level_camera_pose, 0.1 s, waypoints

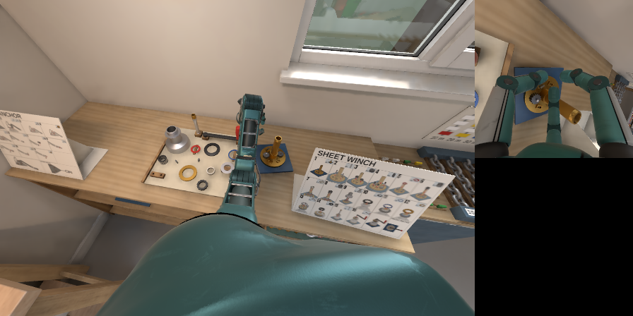R 109 544 555, 52 77 37, 85 -42 -33, 22, tips 0 -19 152, 17 10 152, -16 9 153. Base. Camera 704, 0 83 56, 100 0 0
R527636389552577537585458467022t500500500i500500500m500500500 B500500500

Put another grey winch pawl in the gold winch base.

R518630389552559561578437495023t500499501i501500500
